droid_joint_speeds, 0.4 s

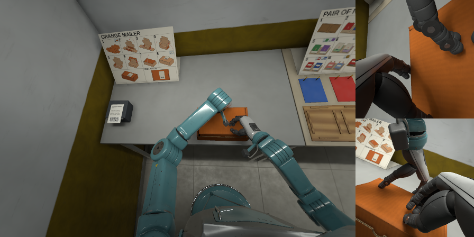R joints 23 10 -36 123 5 -73 47, 474 -1 937, 19 47 -86, 97 5 24, 8, tips 16 36 124, 21 59 126, 4 58 125. L joints 65 10 -54 77 37 -87 -7, 571 63 904, 1 39 -92, -63 72 30, 96, tips 18 10 123, 21 -107 123, 4 -108 125. Torso joints 306. Base. Camera 228 130 1648, 37 16 -91, 5 -99 -15

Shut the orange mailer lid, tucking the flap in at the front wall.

[-0.06, 0.11, -0.10, -0.10, -0.05, 0.22, 0.10, 0.91, 0.000, 0.000, 0.000, 0.000, 0.000, 0.000, 0.000, 0.000, 0.000, 0.08, 0.23, 0.18, 0.39, 0.10, -0.22, 0.06, 0.13, -0.008, -0.033, 0.003, 0.000, -0.004, -0.001, 0.000, 0.038, 0.002, 0.000, 0.000, 0.000, 0.000]
